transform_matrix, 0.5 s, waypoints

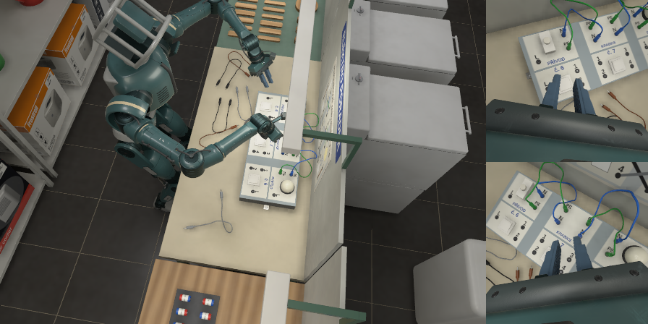R 614 -70 209, 38 39 -84, 71 -70 0, 23. L 538 198 207, 49 -28 -83, -51 -86 -1, 23. Base. Camera 569 -953 1572, -5 47 -88, 99 16 3
right matrix: 0.593 0.710 0.380 0.614 0.594 -0.704 0.389 -0.070 0.544 -0.005 -0.839 0.209; gripper: 0.023
left matrix: 0.712 -0.506 0.486 0.538 -0.422 -0.862 -0.279 0.198 0.561 -0.006 -0.828 0.207; gripper: 0.023
base: 0.000 0.000 0.000

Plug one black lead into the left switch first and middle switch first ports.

right matrix: 0.593 0.710 0.380 0.614 0.594 -0.704 0.388 -0.069 0.543 -0.004 -0.839 0.208
left matrix: 0.712 -0.506 0.486 0.538 -0.422 -0.862 -0.279 0.198 0.561 -0.006 -0.828 0.206
base: -0.029 0.019 0.000
